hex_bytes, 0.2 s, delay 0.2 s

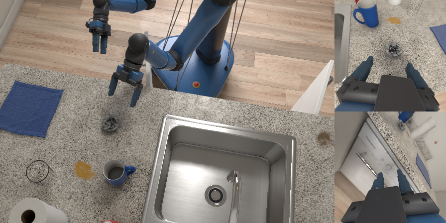R -306 1266 879, -3 39 -92, -49 -81 -33, 40. L -174 1164 586, -32 68 -66, -85 10 51, 94. Camera 2058, 0 91 41, 100 0 0

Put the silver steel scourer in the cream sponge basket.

80080080080080080094185E7E886E76F789830000
